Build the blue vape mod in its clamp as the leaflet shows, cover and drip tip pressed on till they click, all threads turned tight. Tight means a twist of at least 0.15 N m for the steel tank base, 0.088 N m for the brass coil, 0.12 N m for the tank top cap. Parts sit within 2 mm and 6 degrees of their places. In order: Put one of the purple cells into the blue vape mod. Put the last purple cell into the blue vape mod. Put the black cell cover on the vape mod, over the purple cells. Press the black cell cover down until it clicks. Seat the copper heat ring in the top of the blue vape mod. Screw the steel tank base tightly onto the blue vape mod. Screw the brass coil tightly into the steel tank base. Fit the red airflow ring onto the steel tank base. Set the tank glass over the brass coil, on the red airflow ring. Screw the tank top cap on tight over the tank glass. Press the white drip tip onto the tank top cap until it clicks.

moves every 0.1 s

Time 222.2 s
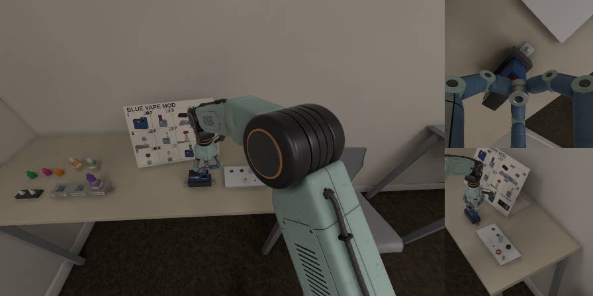C543 R480633359500600501526500403020t500482632i516508632m485508632e520538290

R490505500
R497502500500499501500
hold
hold
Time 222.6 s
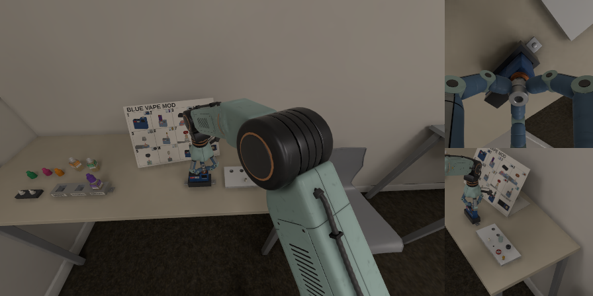C543 R476635359500600500532500405019t500482632i515509632m484508632e518539290

hold
R501502499
R501503499
R501504500
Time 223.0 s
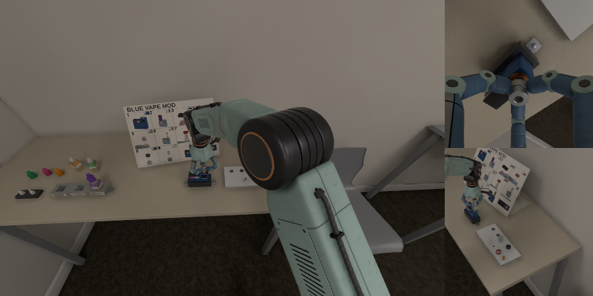C543 R476635359500600500531500405019t500482632i515509632m484508632e518539290

R500505500
R500504500
R500503500
R500500500t500510494i485491489
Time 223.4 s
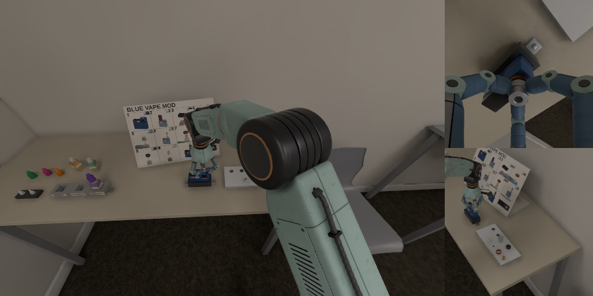C543 R476637359500600500531500405020t500482632i515508632m484508632e518540291

Rt500511493i484491488m516491488
hold
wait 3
R500500500500508500500t500510494i486492489m515492489
R500500500500518500500t500507496i489494493m512494492
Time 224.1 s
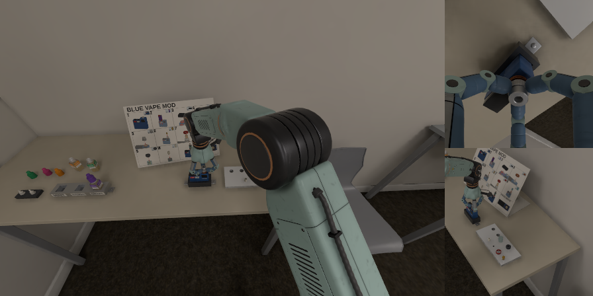C543 R476637359500600500523500403020t500482632i515508632m484508632e518540291

R500500500500528500500
R500500500500536500500
R500500500500545500500
R500500500500551499500t500509495i487493491m513493491
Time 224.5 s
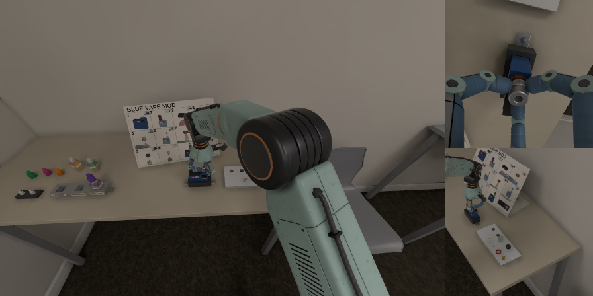C543 R476637359500600500464500407020t500482632i515508632m484508632e518540291

R500500500500554499500t500510494i486492489m515492489
R500500500500554500500t500511493i484491488m516491488
R501500500500554500500
R501500500500554500500
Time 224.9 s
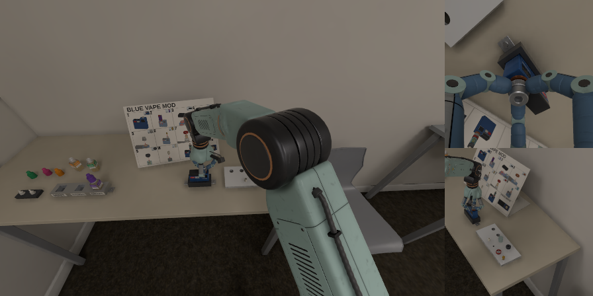C543 R476637359500600500407500463020t500482632i515508632m484508632e518540291

R500500500500555500500
R500500500500554500500
R500500500500553500500
R501500500500554500500
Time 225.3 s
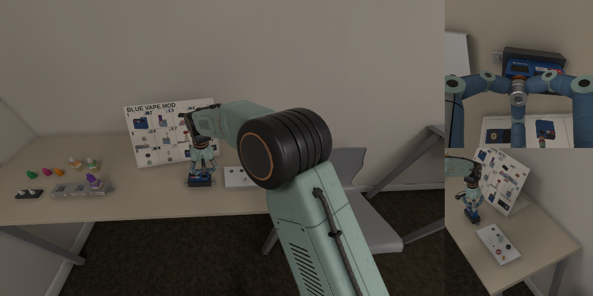C543 R476637359499600500410499543020t500482632i515508632m484508632e518540291

R501500500500554500500
R500500500500554499500
R500500500500554499500
R500500500500554500500
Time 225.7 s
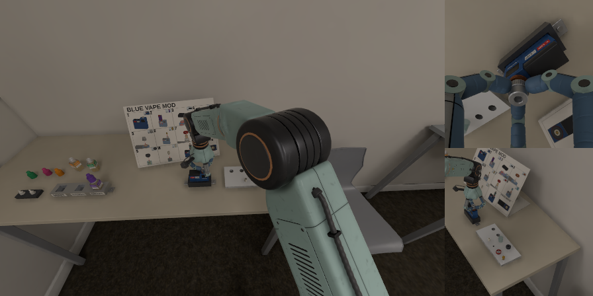C543 R476637359500600500470500595019t500482632i515508632m484508632e518540291

R501500500500554500500
R501500500500554500500
R500500500500553500500
R500500500500554500500
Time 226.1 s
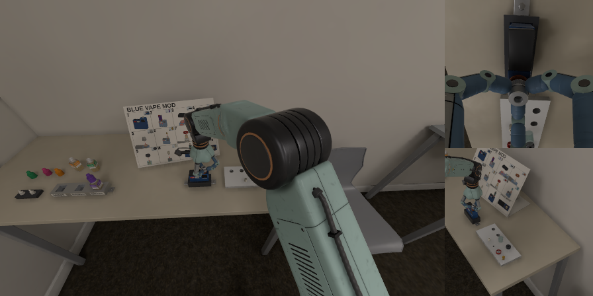C543 R476637359500600500540500592019t500482632i515508632m484508632e518540291

R500500500500554500500
R500500500500554499500
R500500500500554499500
R500500499501553500500
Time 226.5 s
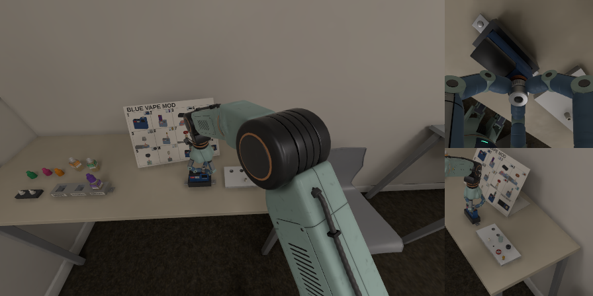C543 R476637359500600500597500523019t500482632i515508632m484508632e518540291

R500500499501554500500
R500500500500554500500
R500500500500555500500
R500500500500551500500
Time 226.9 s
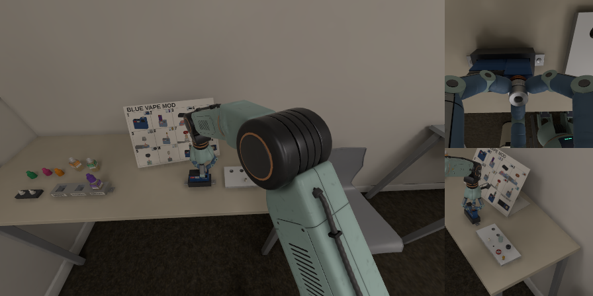C543 R476637359500600501584500445019t500482632i515508632m484508632e518540291

R500500500500531500500
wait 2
R500500500500500500500
hold
Rt500508495i488493492m512492491
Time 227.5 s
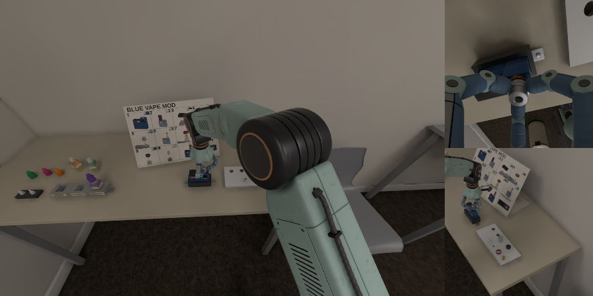C543 R476637359500600500572500431019t500482632i515508632m484508632e518540291

R500500500500498500500t500503498i495497497m505497497
R500500501500495500500t500499500i501500500m499500500
R500500501500485500500t500497500i503502500m497502500
R500500500500473500500t500495500i504502500m496503500
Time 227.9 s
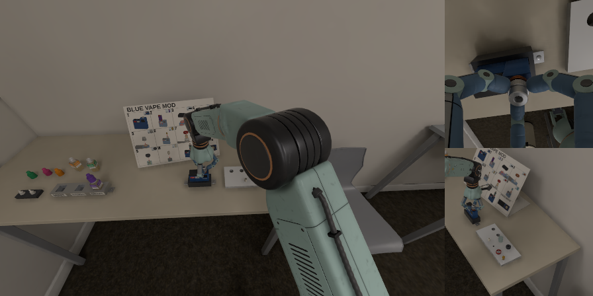C543 R476637359500600500583500444024t500480632i517509632m482508632e518540291

R500500500500459500500
R500500500500449500500i503502500
R500500500500446500500m499501500
R500500500499444500500m499501500
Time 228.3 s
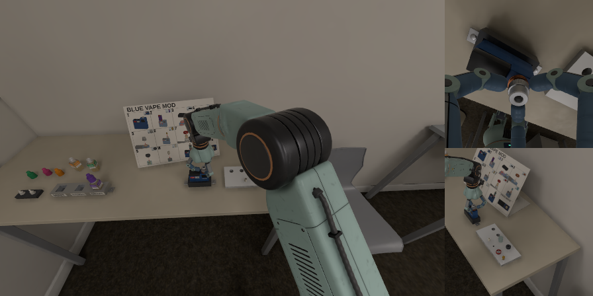C543 R476637359500600501599500517031t500476632i520511632m480511632e518540291

R500500500499444500500
R500500500500444500500
R500500500500444500500m500501500
R500500500500445500500
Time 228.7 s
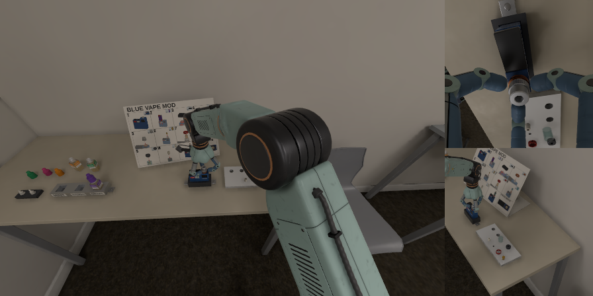C543 R476637359500600501552499585032t500476632i521511632m479512632e518540291

R500500500500445500500
R500500500499444500500
R500500500499444500500
R500500500500444500500
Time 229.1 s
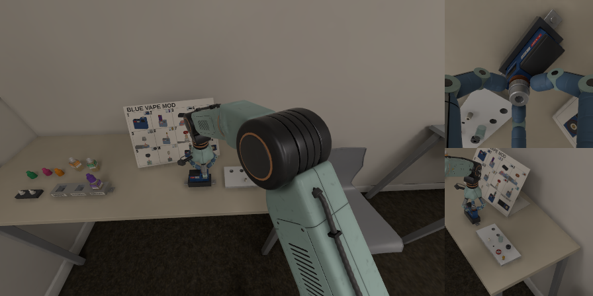C543 R476637359500600501480499598032t500476632i521511632m479512632e518540291

R500500500500444500500
R500500500499444500500
R500500500499444500500
R500500500500444500500
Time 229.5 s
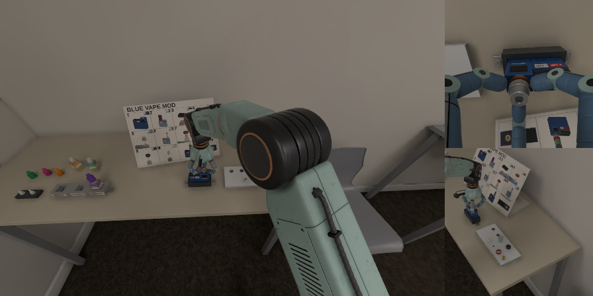C543 R476637359500600500408500540032t500476632i521511632m479512632e518540291

R500500500500445500500
R500500500500445500500
R500500500500444500500
R500500500500444500500
